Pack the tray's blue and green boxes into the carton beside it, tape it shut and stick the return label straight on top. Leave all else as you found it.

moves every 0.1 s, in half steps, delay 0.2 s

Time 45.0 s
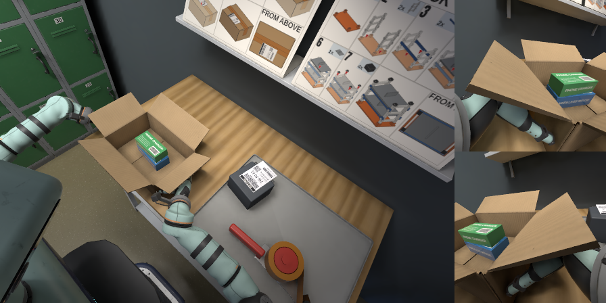C555 R476687345441562552566500575081t513490603i517589604m503589606e538667251 L422686391560561449436500423081t513511603i517410604m503410605e343665333

R498494500i503491503 L503496492500502500500
R503490496i503491503 L499492496
R507486491i503490503 L493486503t500499500i504506502
R517476482500496500500 L482476513
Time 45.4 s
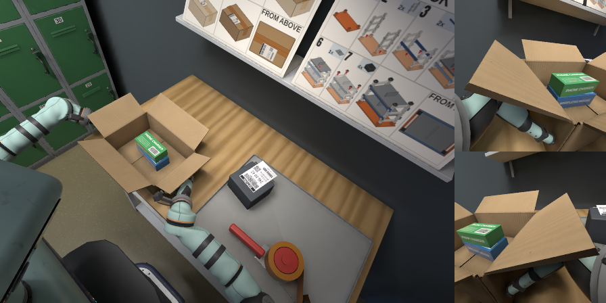C555 R477686344441562552566500575081t513490603i518584605m503589606e539666250 L422686391561562450436500423081t513511603i518412605m503410605e342664333

R530466474i501499500 L472466524502502502500i501500500
R538458475497498495500i498508498 L473456530505500505500t499500500i498496499
R541452480493500491500i498510498e539442496 L477450533507500507500i497495498
R539450484491500491500i498509498 L479450533509500509500
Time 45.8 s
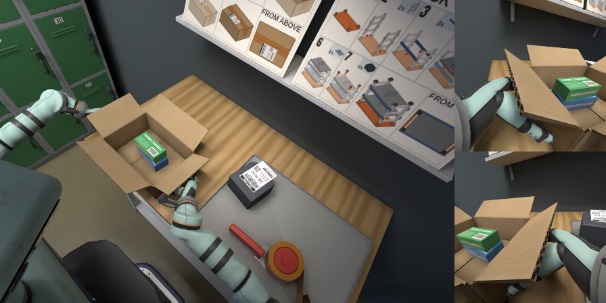C555 R483680340441563550565500576081t513490603i520580607m503589606e545661247 L417680396559563450436500424081t513510603i520414605m503410605e342660336

R534454487491500491500 L483454532508500511500
R526464490493500493500 L489464523507500507500
R517478492497498495500 L492478511505500505500
R507488495498498498500 L495488503
